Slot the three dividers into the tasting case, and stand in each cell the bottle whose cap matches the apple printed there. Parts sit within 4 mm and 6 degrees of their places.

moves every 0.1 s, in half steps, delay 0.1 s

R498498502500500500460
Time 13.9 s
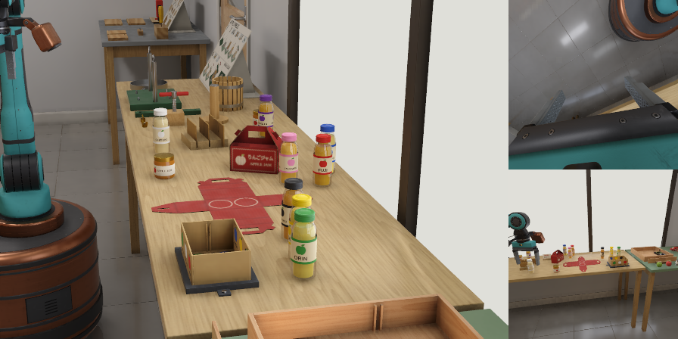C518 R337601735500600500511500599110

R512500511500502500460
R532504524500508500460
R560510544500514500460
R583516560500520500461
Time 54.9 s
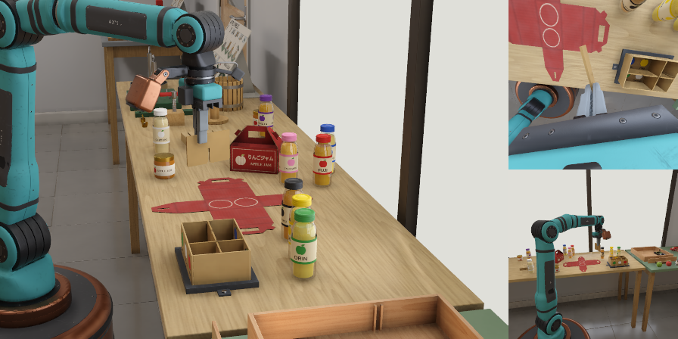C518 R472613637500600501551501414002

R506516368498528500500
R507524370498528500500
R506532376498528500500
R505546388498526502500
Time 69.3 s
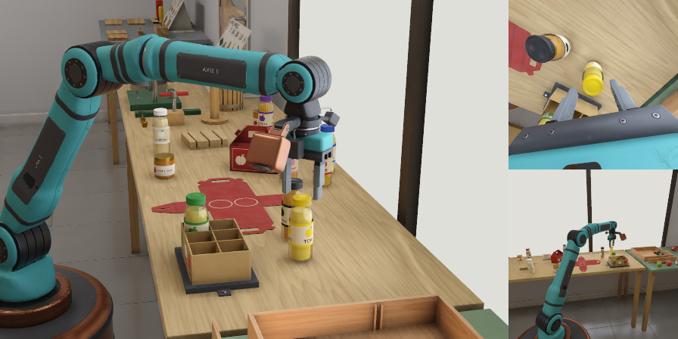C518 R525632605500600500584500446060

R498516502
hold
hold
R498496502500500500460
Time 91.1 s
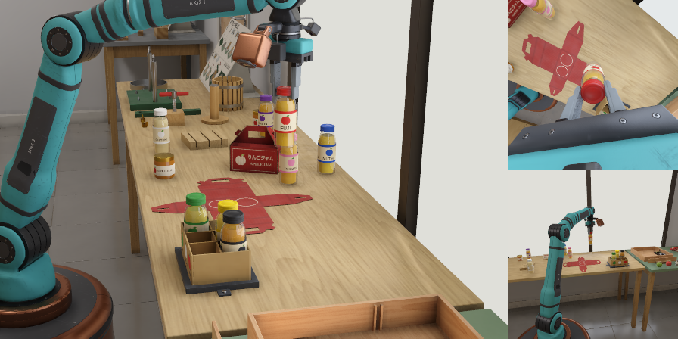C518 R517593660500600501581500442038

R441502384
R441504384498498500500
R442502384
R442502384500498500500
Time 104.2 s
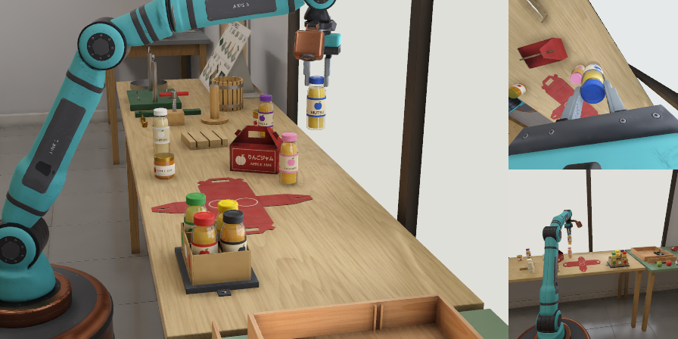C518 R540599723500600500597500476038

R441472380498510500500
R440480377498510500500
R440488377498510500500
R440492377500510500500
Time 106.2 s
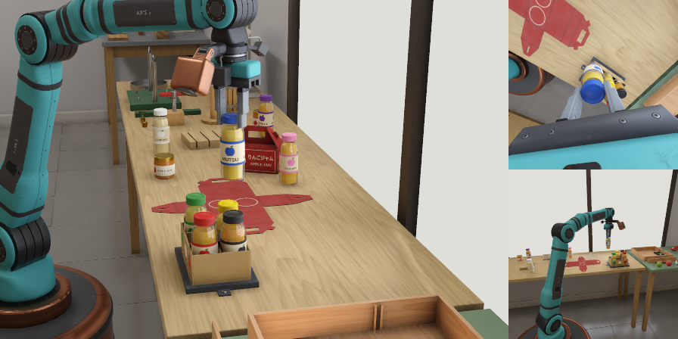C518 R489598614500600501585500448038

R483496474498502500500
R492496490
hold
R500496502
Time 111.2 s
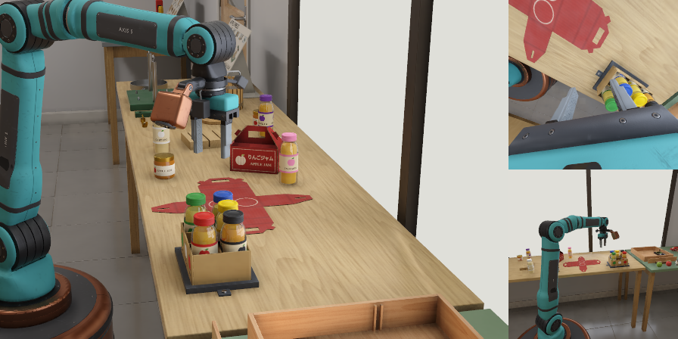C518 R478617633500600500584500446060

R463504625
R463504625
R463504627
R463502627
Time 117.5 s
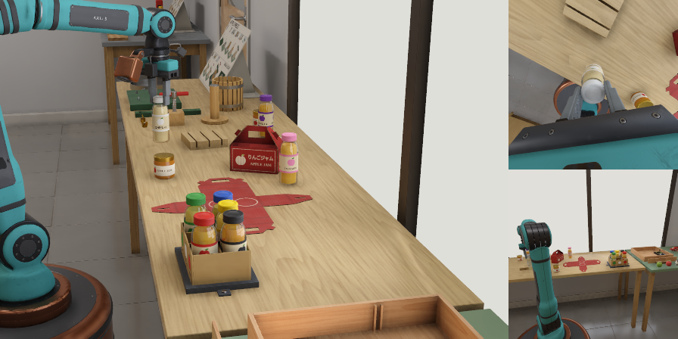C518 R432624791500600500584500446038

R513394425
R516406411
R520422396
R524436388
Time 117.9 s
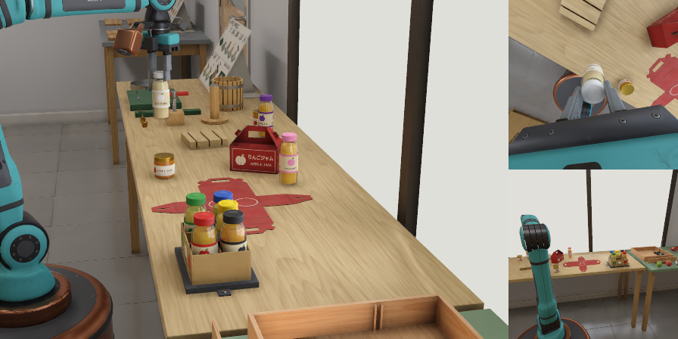C518 R434605779499600500584501446038

R525450381
R526460377
R525470374
R523478372
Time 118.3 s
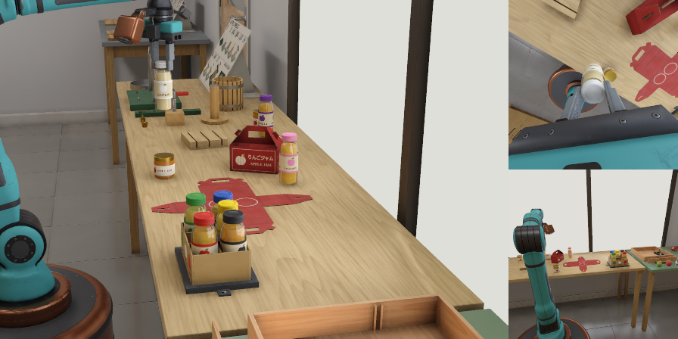C518 R439595758500600501584501446038

R526484370
R526488370
R528494371
R526498370
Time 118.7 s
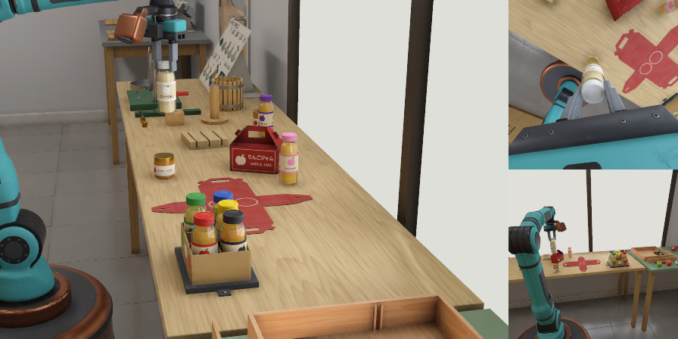C518 R444592733500600501584501446038

R526502369
R526504369
R528504369
R528504371
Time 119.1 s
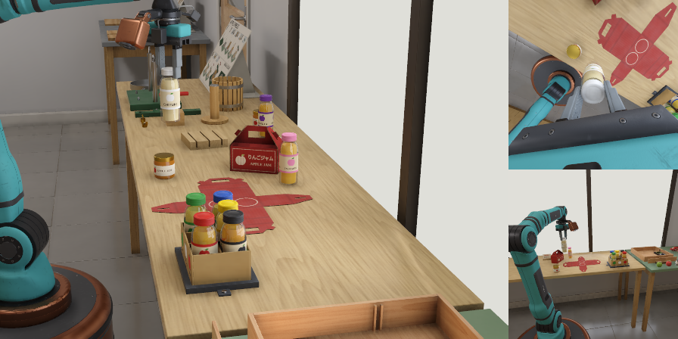C518 R448593712500600501584501446038

R526504370
R526506370
R526506370
R528504371
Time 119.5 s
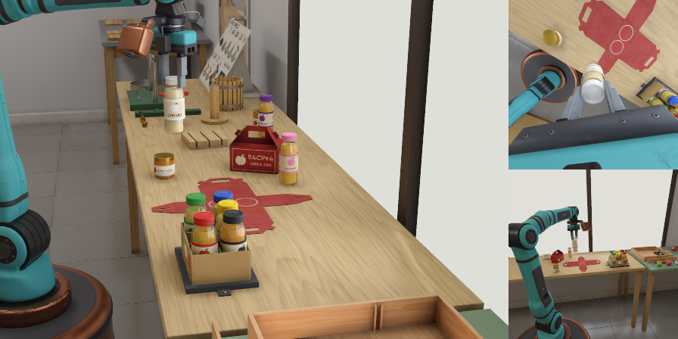C518 R453594689500600501584500446038

R526504370
R526504370
R526506370
R528504371
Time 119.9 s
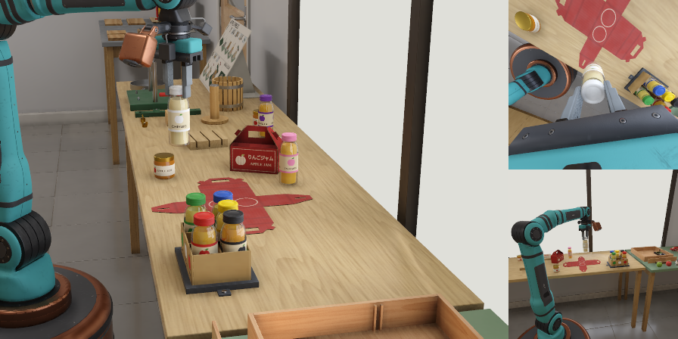C518 R458595666500600501584501446038

R528504371
R528504371
R528504371
R528504371
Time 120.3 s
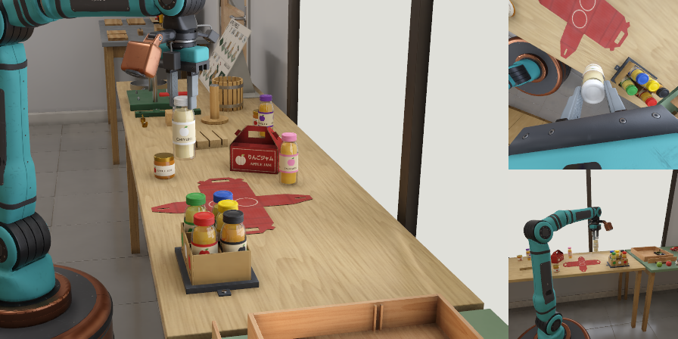C518 R463596643500600501584501446038

R528506371
R527506373
R527504373
R527504375
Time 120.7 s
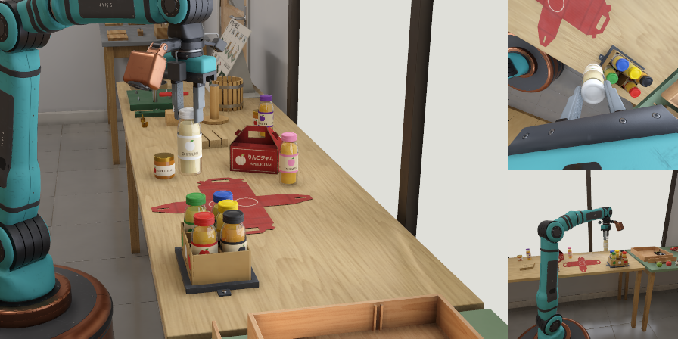C518 R468597620500600500584500446038

R523504380
R523502392
R517500418
R511498443
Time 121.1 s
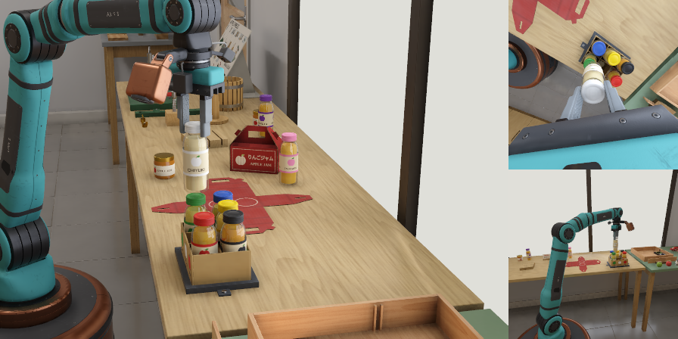C518 R473598598500600500584501446038

R504498472
R500496490
hold
hold
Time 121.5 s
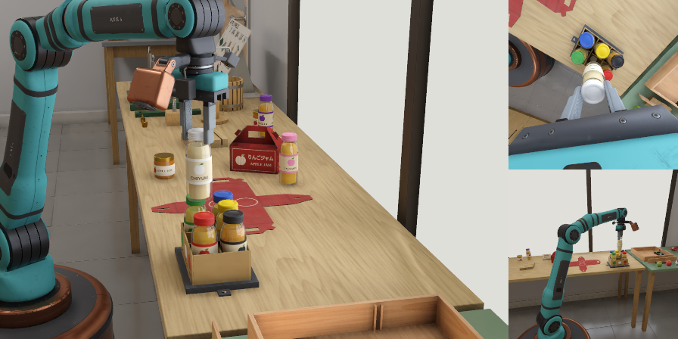C518 R475598590500600500584500446038

hold
hold
R499494504
R499494506
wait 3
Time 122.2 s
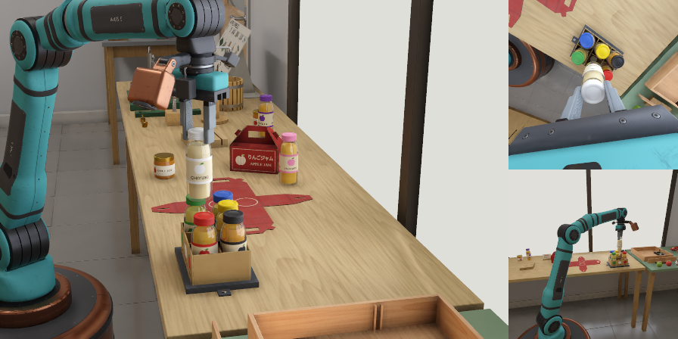C518 R475598591500600500584500446038

R497516503
R497540503
R497568503
R498580502
R500578502
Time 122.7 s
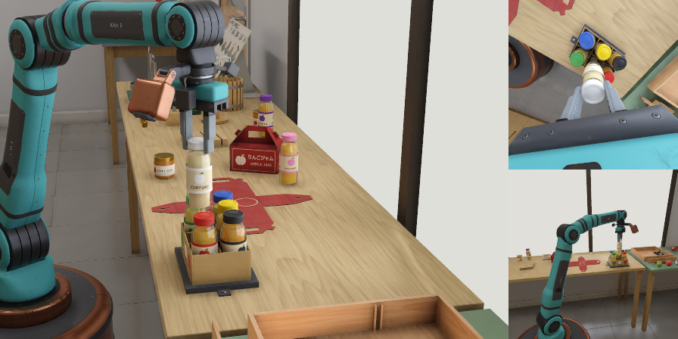C518 R474605591500600500584500446038

R500568502
R497552503
R497546503
R498552502
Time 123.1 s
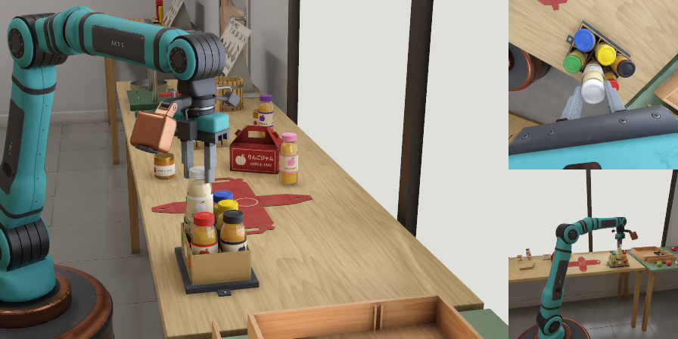C518 R475619591500600500584500446038

R500566502
R498566502
R497554503
R497534503
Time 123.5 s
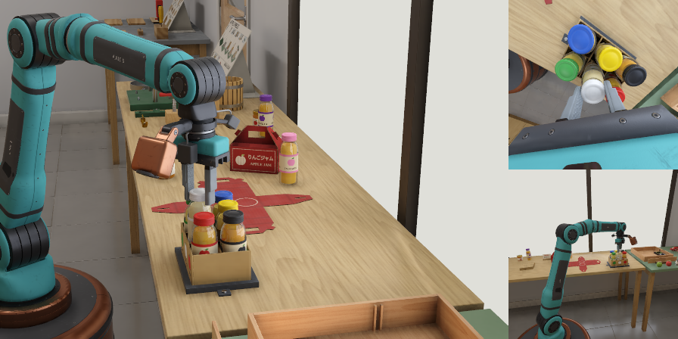C518 R475632591500600500584500446038

R498520502
hold
R498500502
hold
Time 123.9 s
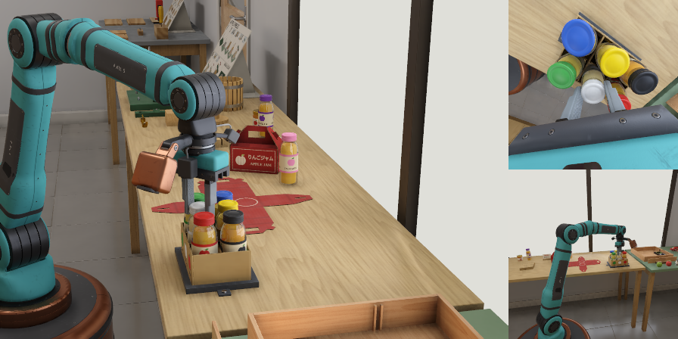C518 R474636591500600500584500446038

hold
R500498502500500500522
hold
hold
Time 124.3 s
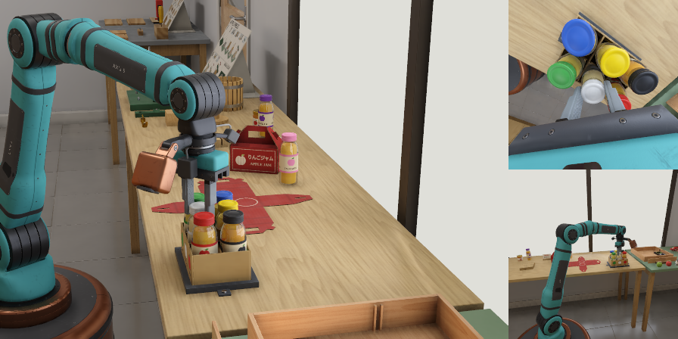C518 R474636591500600500584500446046

hold
R498484502
R498462502
R498430502
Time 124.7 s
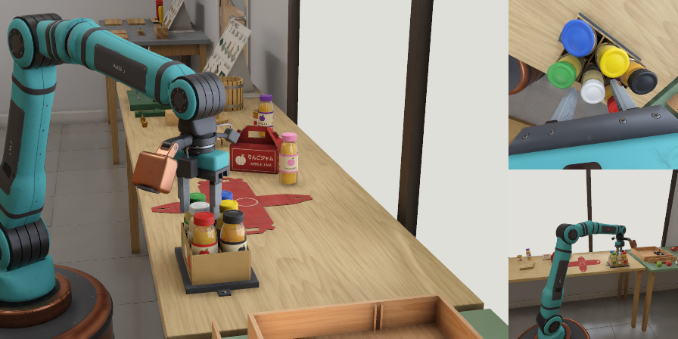C518 R475635591500600500584500446060

R499400504
R499384504500500500540
R499382504500500500540
R498400502500500500540
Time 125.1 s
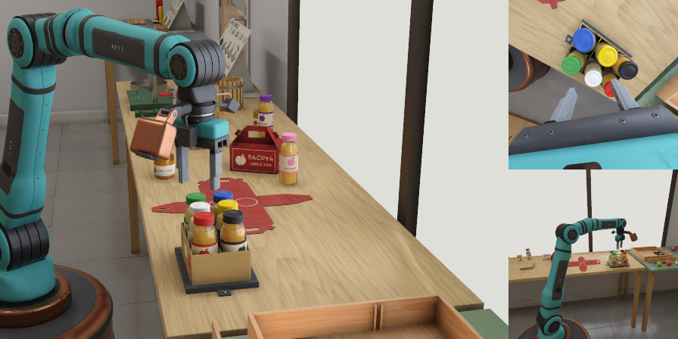C518 R475615591500600500584500446086

R498426502500500498524
R498454502
hold
R500490502
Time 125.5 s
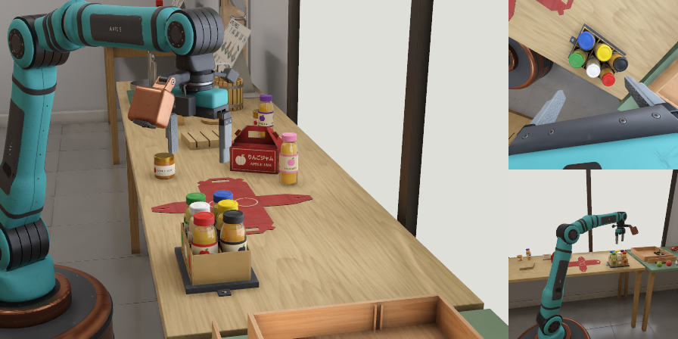C518 R474606591501600500584500446110

hold
hold
hold
hold
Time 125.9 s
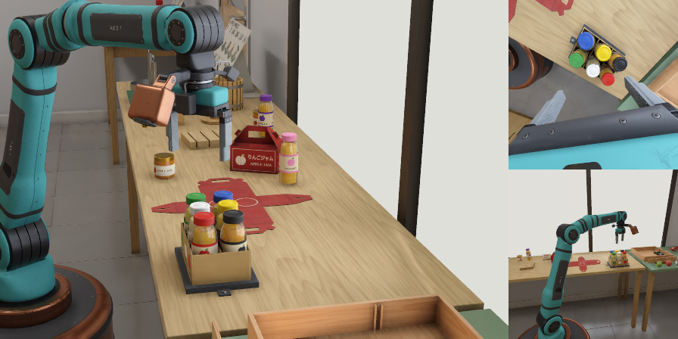C518 R475605591501600500584500446110

hold
hold
hold
hold
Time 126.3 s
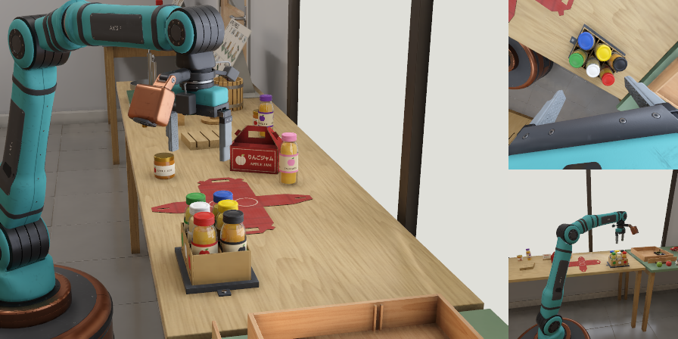C518 R475605591501600500584500446110

done
